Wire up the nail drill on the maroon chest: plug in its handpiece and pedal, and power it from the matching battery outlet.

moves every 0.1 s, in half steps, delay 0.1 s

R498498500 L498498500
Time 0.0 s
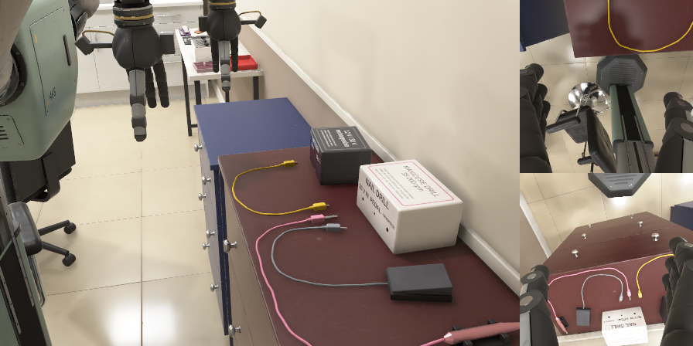C527 R446571449500600501492499600126t500425645i523574647m500574647r477574647e442496374 L474580533500600500509500400126t500576645i523426647m500426647r477426647e423493587

Ri500503499r500503499
Ri500511495r500511495
R496500498i500517491r500517491
Ri500521487r500521487
Ri500517489r500517489
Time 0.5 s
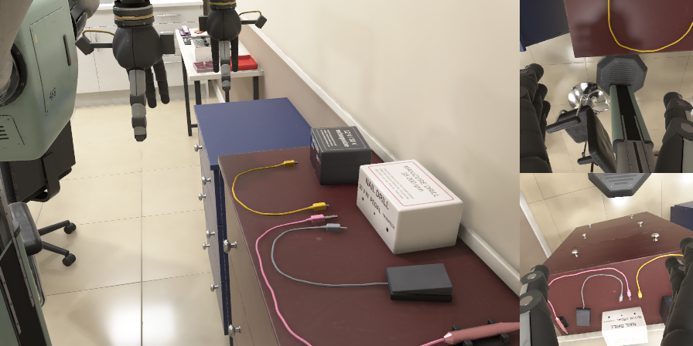C527 R446571449500600501492499600126t500425645i523586641m500574647r477586641e442496374 L474580533499600500509500400126t500576645i523426647m500426647r477426647e423493587

Ri500512492r500512492
R498498500i500508494r500508494
hold
hold
Li500498499r500498499
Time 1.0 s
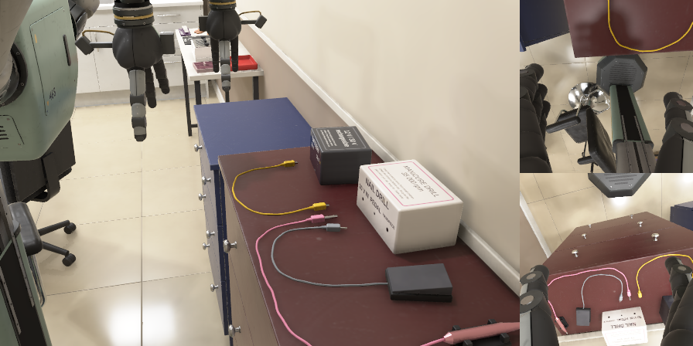C527 R446571449500600501492499600126t500424645i523602630m500574647r477602630e442496374 L474580533499600500509500400126t500576645i523426647m500426647r477426647e423493587

Li500490495r500490495
Li500486493r500486493
Li500480489r500480489
Li500485491r500485491
Li500487491r500487491
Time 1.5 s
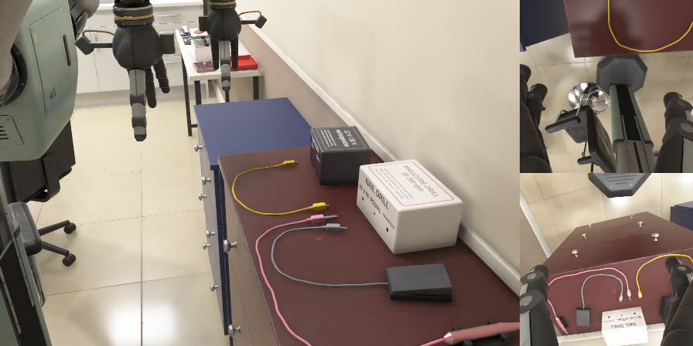C527 R446571449500600501492499600126t500424645i523602629m500574647r477602629e442496374 L474580533499600500509500400126t500576645i523412640m500426647r477412640e423493587

Li500491492r500491492
hold
hold
R502504502500500498500t500504500m500496500 L505500493500494502500t500496500m500504500
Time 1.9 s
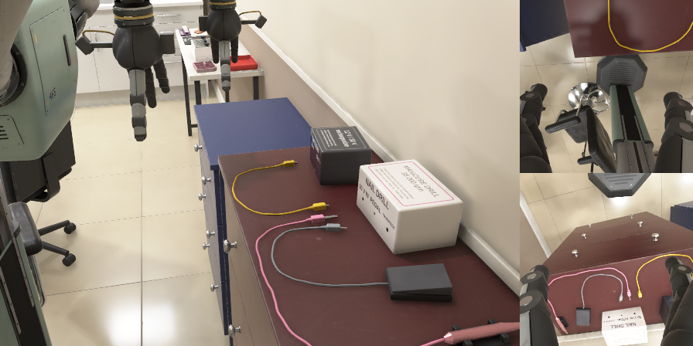C527 R446571449500600501492499600126t500424645i523603629m500574647r477603629e442496374 L474580533499600500509500400126t500576645i523399630m500426647r477399630e423493587

R510510503t500507500m500493500e501496506 L516504486500486504500t500493500m500508500
R521518506502498496500t500510500m500490500e499492506 L531508476499478506500t500490500m500510500
R529522509501498494500t500511500m500490500e499490510 L545508470499470508500t500489500m500510500
R533528510501498492500t500509500m500490500e498486516 L554510465497462510500t500491500m500510500
